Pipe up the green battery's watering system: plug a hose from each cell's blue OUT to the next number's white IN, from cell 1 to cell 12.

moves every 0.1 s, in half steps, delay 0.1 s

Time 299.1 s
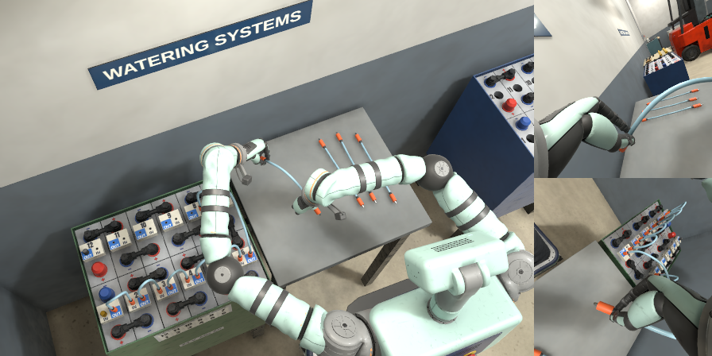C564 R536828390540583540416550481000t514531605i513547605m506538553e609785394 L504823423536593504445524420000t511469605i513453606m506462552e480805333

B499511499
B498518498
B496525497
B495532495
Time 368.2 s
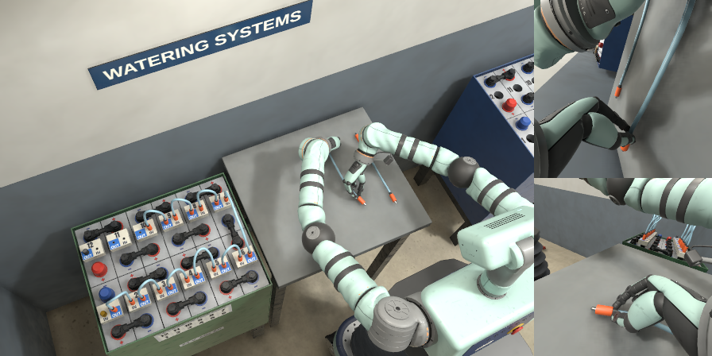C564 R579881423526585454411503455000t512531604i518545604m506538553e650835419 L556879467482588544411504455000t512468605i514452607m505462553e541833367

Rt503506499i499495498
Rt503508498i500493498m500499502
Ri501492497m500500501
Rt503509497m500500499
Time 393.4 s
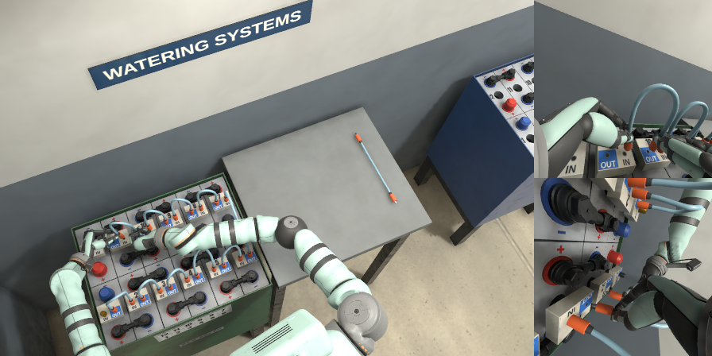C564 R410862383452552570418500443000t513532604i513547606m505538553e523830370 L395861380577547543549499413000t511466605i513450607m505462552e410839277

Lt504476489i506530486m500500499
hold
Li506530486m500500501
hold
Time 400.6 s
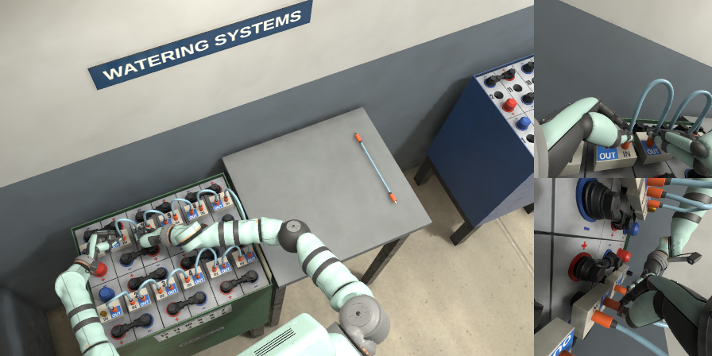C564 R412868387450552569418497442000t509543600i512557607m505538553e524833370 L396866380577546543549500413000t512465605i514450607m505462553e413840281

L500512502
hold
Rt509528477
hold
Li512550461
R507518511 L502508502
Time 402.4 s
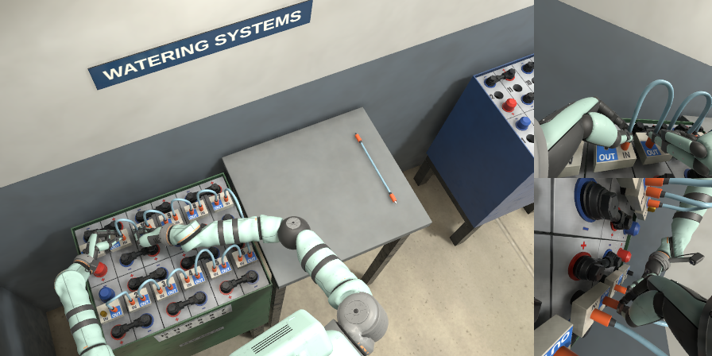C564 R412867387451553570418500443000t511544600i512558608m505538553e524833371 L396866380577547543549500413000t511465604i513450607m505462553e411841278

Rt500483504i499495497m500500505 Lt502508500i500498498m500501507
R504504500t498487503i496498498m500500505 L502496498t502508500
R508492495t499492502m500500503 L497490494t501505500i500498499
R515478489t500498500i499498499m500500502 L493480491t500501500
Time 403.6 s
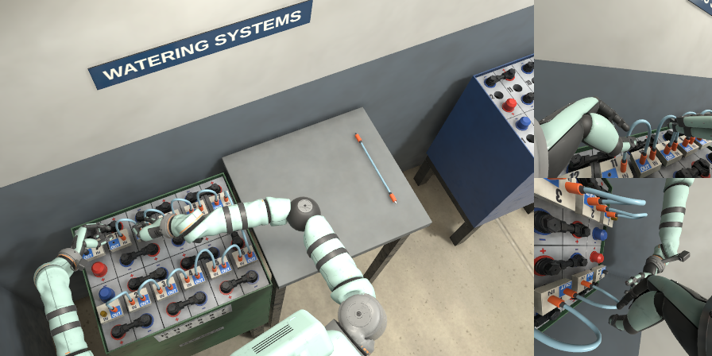C564 R419839382453560565419500441005t513526605i513552606m505537562e530813378 L396841374573559535535512407005t513473604i513448606m505464562e403830272

R499436508487496491500 L540446500509524529500
R497446508489498491500 L542454500509522527500
R497462506491498493500 L538466498506518524500
R498476504491498495500 L530478499506514518500
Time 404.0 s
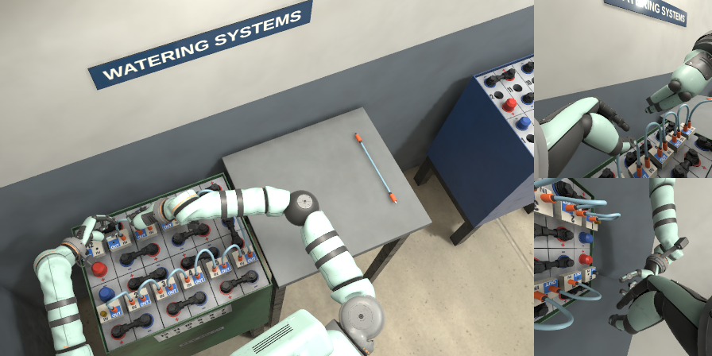C564 R418826383456569558420501439005t513526605i513552606m505537562e527802376 L403830374564572527514524404005t513473604i513448606m505464562e403825274

R500488502 L518488500503508510500
hold
hold
L502498498
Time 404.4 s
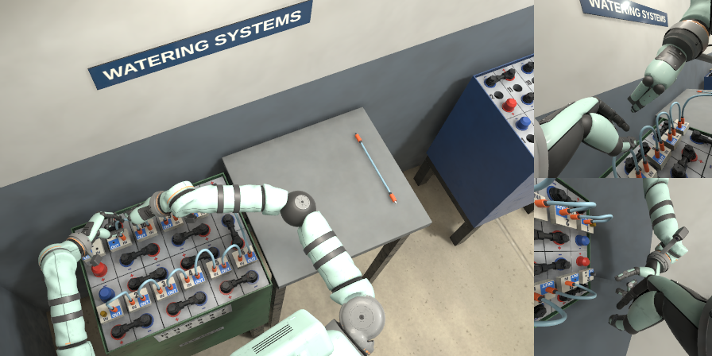C564 R417823384457572555421500439005t513526605i513552606m505537562e525800375 L407828374559577525505527404005t513473604i513448606m505464562e403823275

hold
hold
hold
L502498498
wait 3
B500496499
B499490498
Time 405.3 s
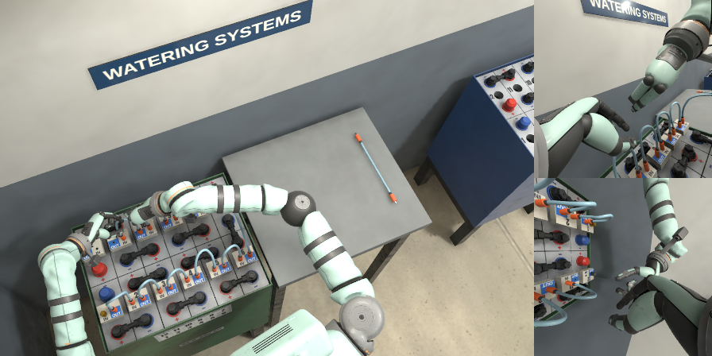C564 R417823384458572555421500439005t513526605i513552606m505537562e526800375 L407828374559576525505527404005t513473604i513448606m505464562e404823275

B497482497
B496475495
B496468494
B495462493
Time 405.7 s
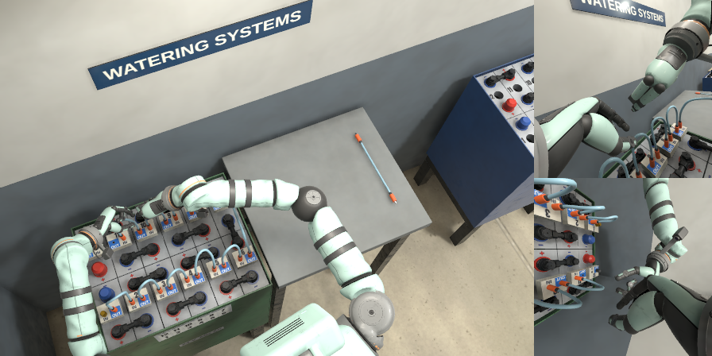C564 R426823390458572556420500440005t513526605i513552606m505537562e533800379 L416828380560577524504527404005t513473604i513448606m505464562e410823280

B494456492
B494450490
B493445489
B492441489
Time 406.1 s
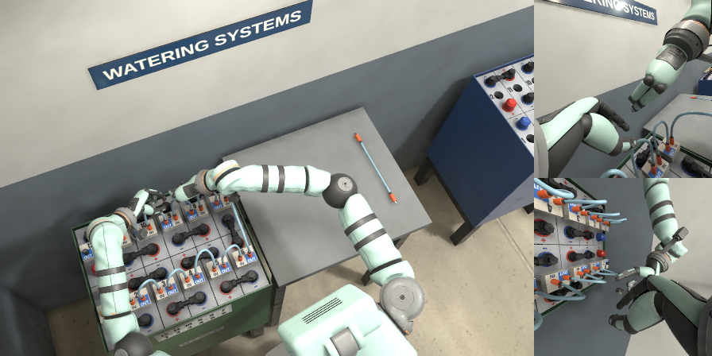C564 R451823404460572557418500442005t513526605i513552606m505537562e560800391 L440828395560576522501527404005t513473604i513448606m505464562e433823296

B492437488
B491434487
B491433487
B491431487
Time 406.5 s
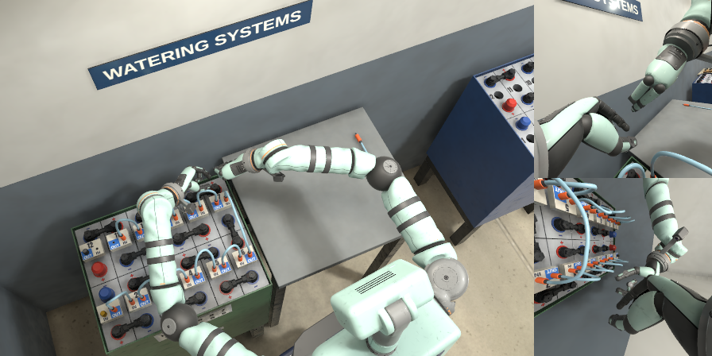C564 R479823419462572558416500445005t513526605i513552606m505537562e582800400 L468828410561577520498527404005t513473604i513448606m505464562e453823309

B491430487
B490431487
B490432487
B491433487
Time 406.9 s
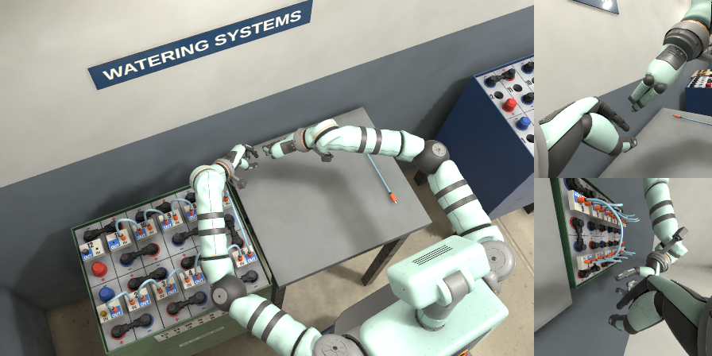C564 R513823436464572560414500448005t513526605i513552606m505537562e615800413 L501828427562577518494527404005t513473604i513448606m505464562e482823327

B492435487
B492439488
B492443489
B493447490
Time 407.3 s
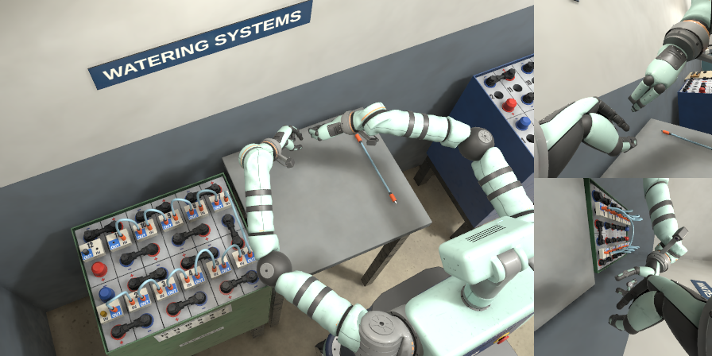C564 R548823452467572561412500452005t513526605i513552606m505537562e653800425 L536828443562577515490527404005t513473604i513448606m505464562e516823346

B494453491
B494459492
B495465493
B496471495
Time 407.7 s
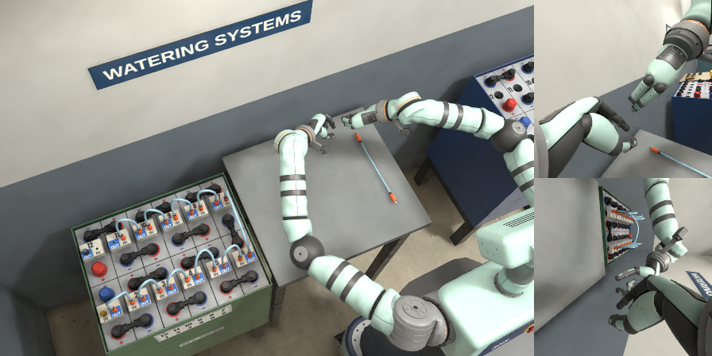C564 R568823459468572562411500454005t513526605i513552606m505537562e670800430 L556828451563577513488527404005t513473604i513448606m505464562e531823353

B497478496
B498485497
B500493498
hold
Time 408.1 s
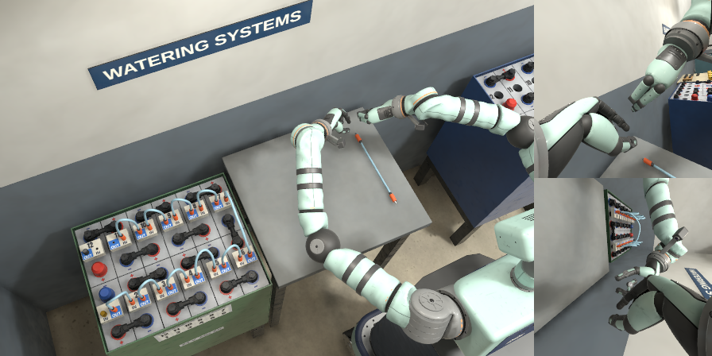C564 R578823463469572562411500455005t513526605i513552606m505537562e681800433 L566828455563577513487527405005t513473604i513448606m505464562e542823358

hold
hold
hold
hold
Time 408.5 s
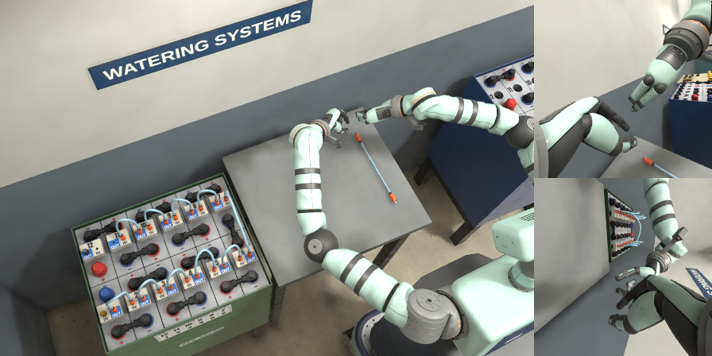C564 R576823463469572562411500455005t513526605i513552606m505537562e681800433 L564828455563576513487527405005t513473604i513448606m505464562e542823359

L506496497
hold
hold
R513498485492500497500 L512498503505506508500
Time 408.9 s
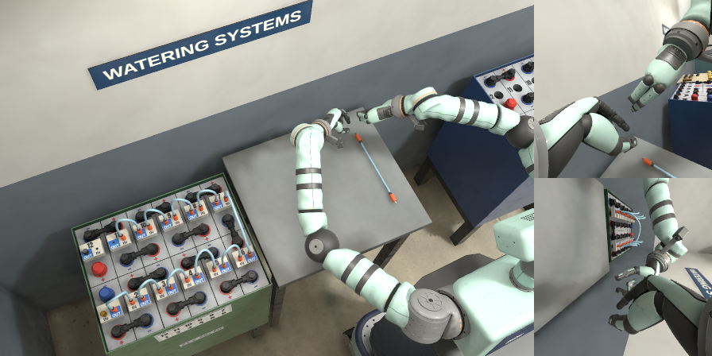C564 R577823463469572562411500455005t513526605i513552606m505537562e681800433 L565828455563577513487527405005t513473604i513448606m505464562e542823358

R525502471483500492500 L523500510508512515500
R535508463475502488500 L532506517510516521500
R538516460469502487500 L536514519513518527500
R537524462466502485500 L536522517515520529500
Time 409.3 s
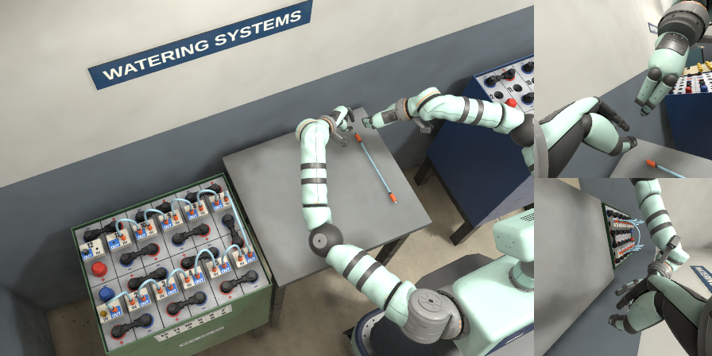C564 R584826455476584549410499456005t513526605i513552606m505537562e685799434 L570831459552585512472531409005t513473604i513448606m505464562e546822363

R533530463464502483500 L532524515515520529500
R531534467464502483500 L527530513515520529500
R529538469464502483500 L527534511513520529500
R527542469464502483500 L529534511513520529500
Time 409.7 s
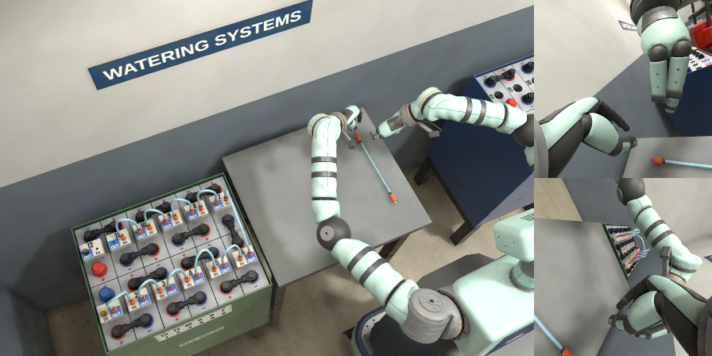C564 R590833448486595528409499458005t513526605i513552606m505537562e687801435 L575837462537592515453532417005t513473604i513448606m505464562e550823367

R525542471466502485500 L527536509515518529500
R524546474466502485500 L525538508515518527500
R522548474466502483500 L525540508515520527500
R522550476466502483500 L523544508515520529500
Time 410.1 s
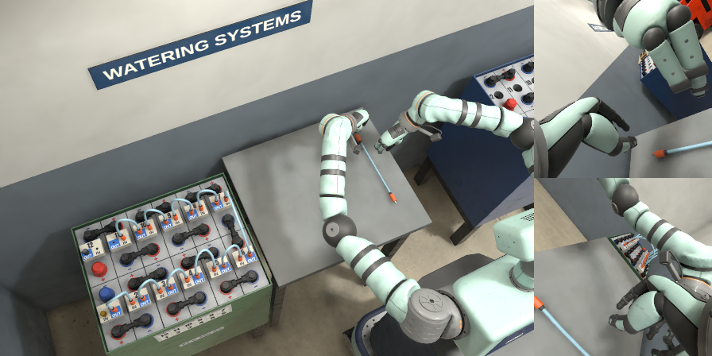C564 R595844442498600502409499459005t513526605i513552606m505537562e687806435 L580846465519596521435528429005t513473604i513448606m505464562e554826370

R522552476466502483500 L523546506515520529500
R520554478466502483500 L523546506515520527500
R520556478466502483500 L522548504515520527500
R518560478466502483500 L520552502515520529500
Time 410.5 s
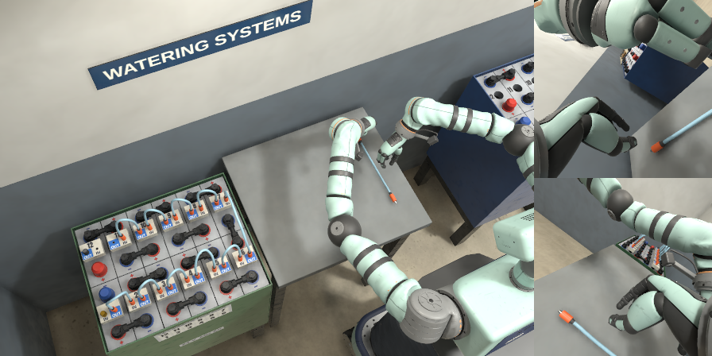C564 R601858436512595473408501461005t513526605i513552606m505537562e685816434 L585859468500595531419518445005t513473604i513448606m505464562e559832371

R516560480468502485500 L520550500515520529500
R515554485475500486500e474554480 L516546498512516523500
R511546485479500490500e474554478 L514542499510514517500
R509538487487500493500e480544482 L512536497507510513500
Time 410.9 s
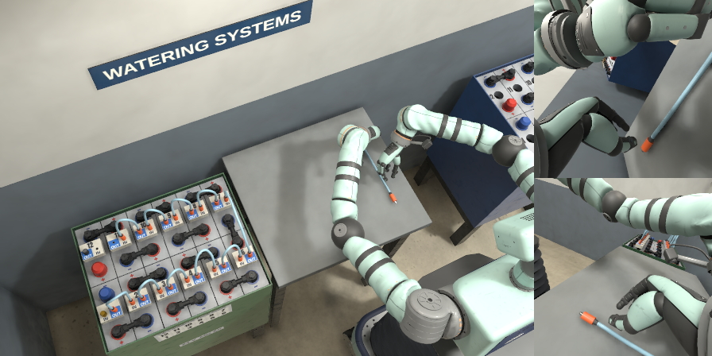C564 R604870432521586453408502461005t513526605i513552606m505537562e680827431 L588870469488591541410508458005t513473604i513448606m505464562e562837371

R507530491496500496500e487534485 L510528495505506508500
R503520494498500498500 L506516495502504504500
R502508496 L502508496
R502502496 L502502496500500502500
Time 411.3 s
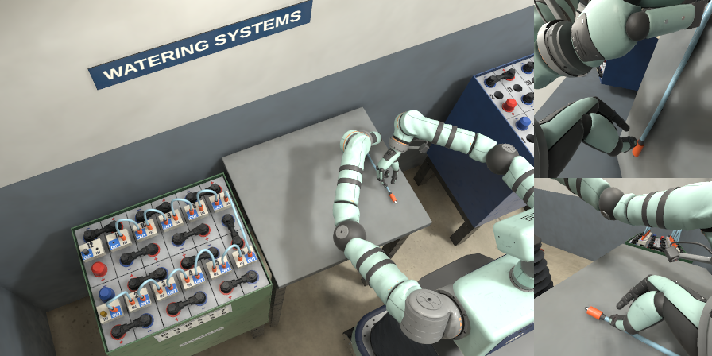C564 R605875431523584451408503461005t513526605i513552606m505537562e679832429 L589875469486589543408505461005t513473604i513448606m505464562e563839371

R502498498
hold
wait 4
L500494496
hold
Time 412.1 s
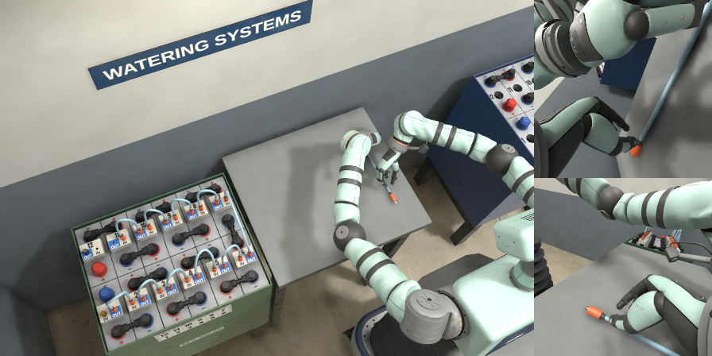C564 R605876431523584451408503461005t513526605i513552606m505537562e679832429 L589875468486589543408504461005t513473604i513448606m505464562e563839370

hold
hold
R506512481 L493514513
R513526469 L488528523500502500500
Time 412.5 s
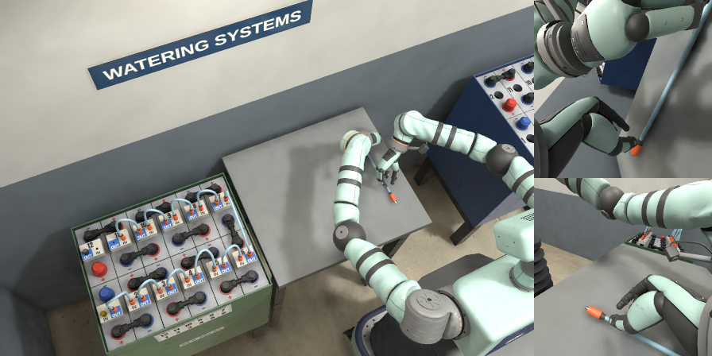C564 R605876430523584451408503461005t513526605i513552606m505537562e679832429 L588875469486589543408504461005t513473604i513448606m505464562e563839370

R512526477 L496528517
R507520489 L501522506
R503516494 L500516498
R500510496 L500510496
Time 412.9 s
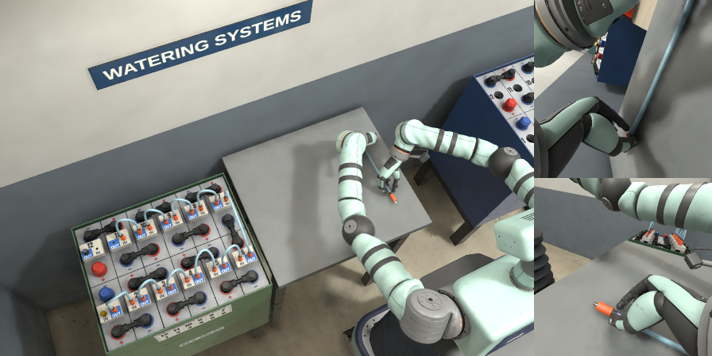C564 R606882426523584451408503461005t513526605i513552606m505537562e682836428 L587882473486589543408504462005t513473604i513448606m505464562e569838374

hold
hold
R502502500
Rt499501500 Lt502501501
Lt502498501i500503500
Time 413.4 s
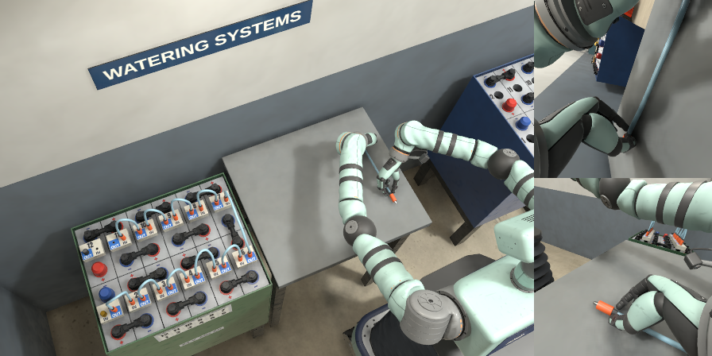C564 R606883426523584451408502461005t513527605i514551605m505537562e682837428 L587882472486589543408504462004t511473604i513448606m505464562e570838374

Ri499502500 L500504498t501496500i500506500
L500506498t501495500
L500508500t502494500i501507500
Lt502495499i501506498
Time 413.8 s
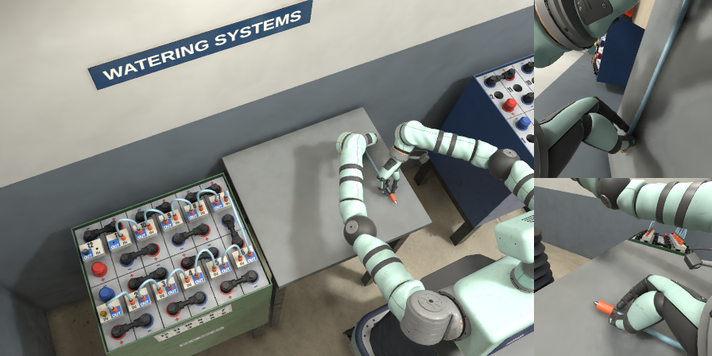C564 R606883426523584451408502461005t513527605i513552605m505537562e682837428 L587882472486589544408505462000t511471605i513452606m505464562e571838374

Lt503487496i503514495m500500498
Rt499500500 L498508498t504479492i504521491m500500497
Ri499501501 Lt503478491i504523490
L498508496t503479491m500500497
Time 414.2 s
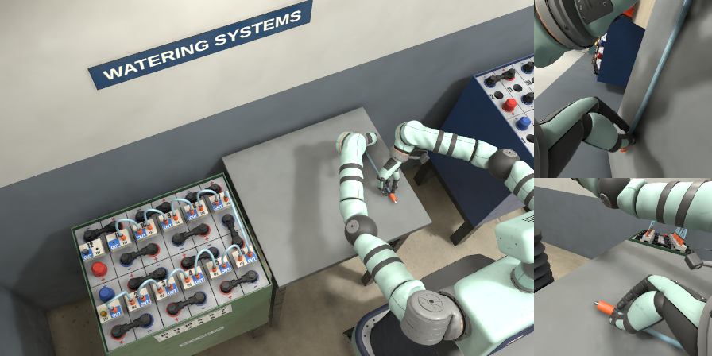C564 R606883426523584451408502461005t513527605i513552605m505537562e682837428 L587882473486589544408505462000t512469605i514453606m505464560e571838375

L498504496m500500497
L498498496
Ri499502500 L498490496m500500497
L500480496
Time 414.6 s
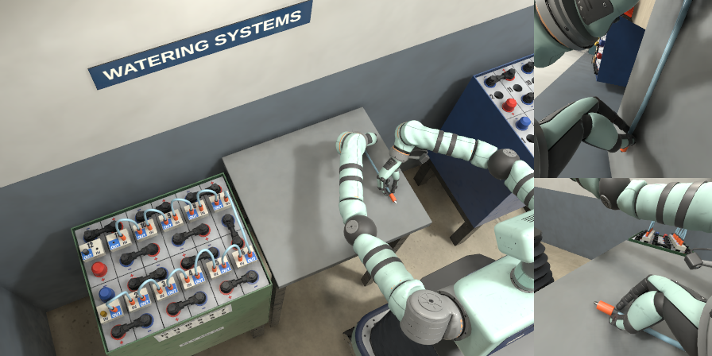C564 R606883426523584451408502461004t513527605i513551606m505537562e682837428 L587882473486589543408504462000t512470605i514453606m506464557e571838375

Ri499503500 L502478496t502484494i502517493m500500497
L502484498t502489497i502512496
L502490498m500499498
Rt498499500i499503501 Li494510496
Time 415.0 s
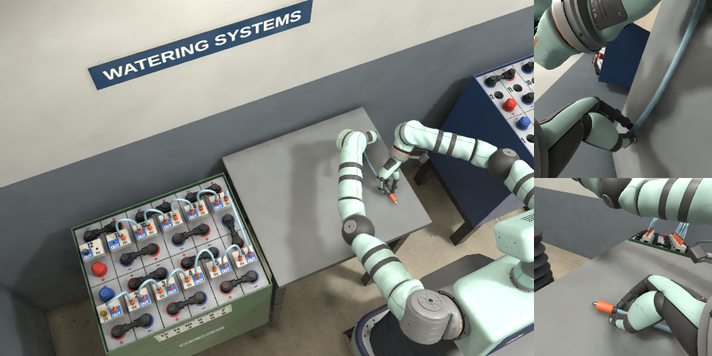C564 R606883426523584451408502461004t513527605i513551605m505537562e682837428 L587879473486589543408504461000t512470605i517454606m506463554e569837374

Lm500499499
hold
hold
Ri499504501
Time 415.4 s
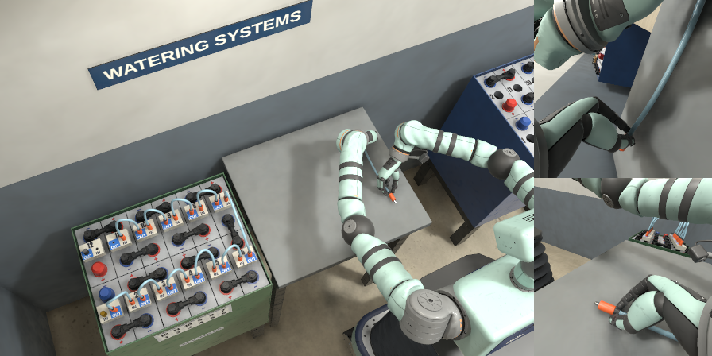C564 R606883426523584451408502461004t513527605i513551605m505537562e682837428 L587879473486589543408504461000t510470605i513453606m506462553e569837374

R498502498
R496502500
R496502500
hold
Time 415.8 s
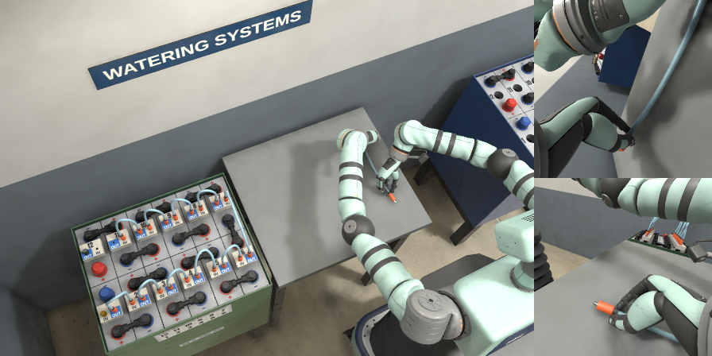C564 R606883427523584451408502461005t513526605i513551605m505537562e681837428 L587879473486589543408504462000t510470605i513453606m506462553e569837374

Rt498500499
Ri498505501
Rt499503500i500500501
Rt500504500i500496500
R502504498i500495500
Rt500505500i500494500
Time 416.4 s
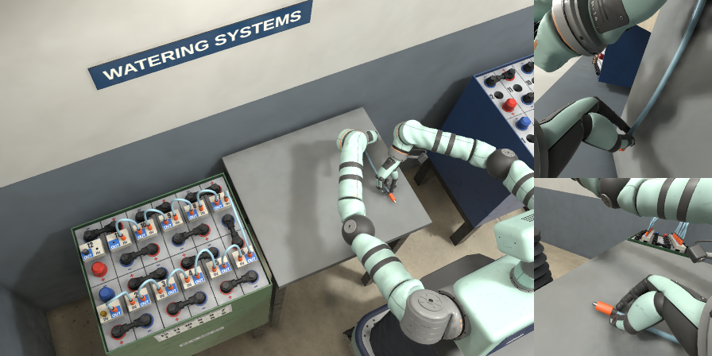C564 R605883427523584451408502461003t512528604i513550606m505537562e681837428 L587879473486589543408504462000t510470605i513453606m506462553e569837374

Rt500499500
Rt501508498i502491497m500500499
Rt501517494i503483493m500500497
Rt502522492i504478490
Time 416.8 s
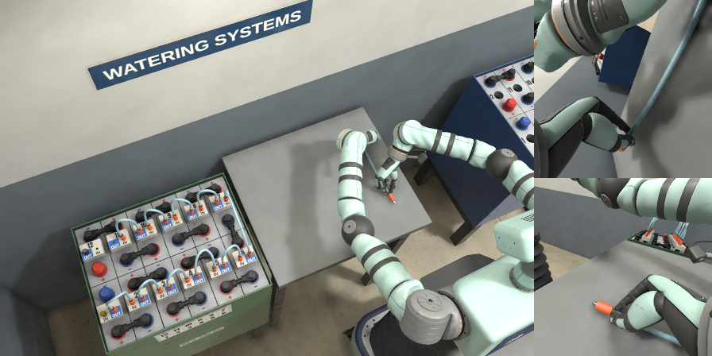C564 R605883427523584451408502461001t513528605i514546606m505537562e680837428 L587879473486589543408504462000t510470605i513453606m506462553e569837374

Rm500500497
Rm500500497
hold
Rm500500497
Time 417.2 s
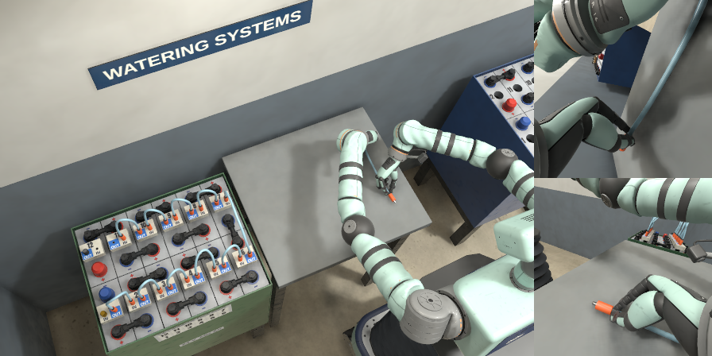C564 R605883427523584451408502461000t513530604i514546606m505537558e681837428 L587879473486589543408504462000t510470605i513453606m506462553e569837374

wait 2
Rm500500498
R502500498
R502496498
R502492498m500501498
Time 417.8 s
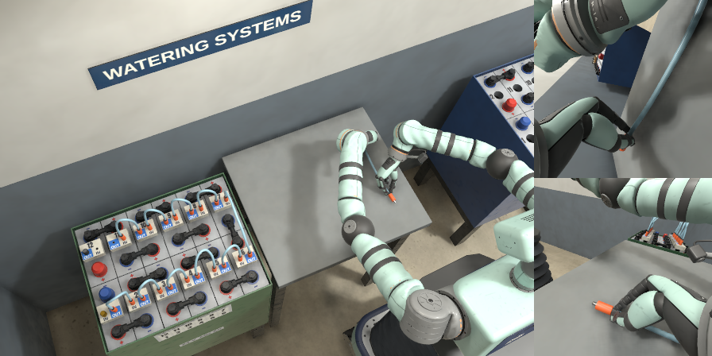C564 R605883427523584451408502461000t513530604i514546606m505537554e680837428 L587879473486589543408504462000t510470605i513453606m506462553e569837374

R502488498t501517494i503481492
R504490496t501512496i502486495
Rt501510497i502488496
R502496496
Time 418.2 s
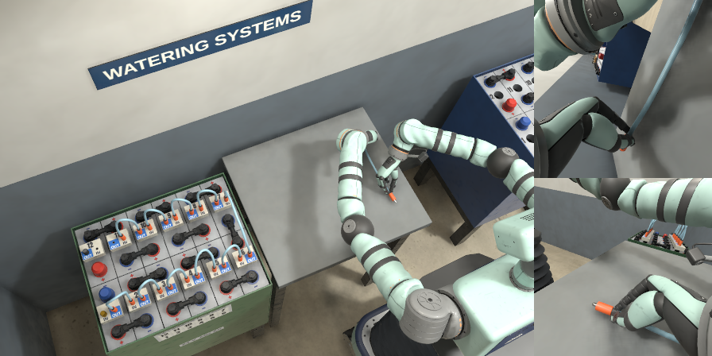C564 R605881427523584451408503461000t513530605i513547606m505538553e681836428 L587879473486589543408504462000t510470605i513453606m506462553e569837374

hold
R500496496t501513496i502485495 L500496496t503486496i502514495
R501486494t501520492i503479490m500500501 L499486494t504479492i504521491m500500501
R501472490504500500500t503527488i505472485 L499474490498500498500t505473488i505527486
